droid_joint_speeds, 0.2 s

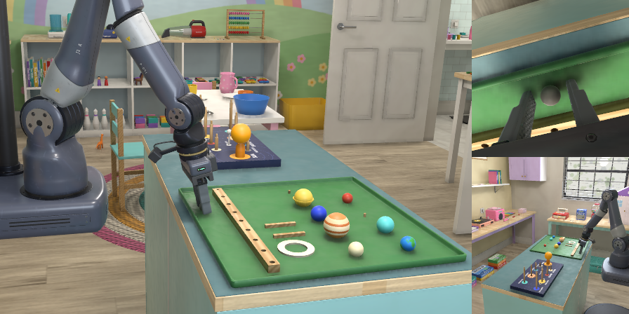R joints 27 29 117 14 24 -42, 383 -140 21, 20 1 -98, -4 100 0, 40. Torso joints 447. Base. Camera 104 -1400 523, 26 92 -29, 97 -26 3

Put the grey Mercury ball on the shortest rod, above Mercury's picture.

[0.00, 0.00, 0.00, 0.00, 0.00, 0.00, 1.00, 0.000, 0.000, 0.000, 0.00]
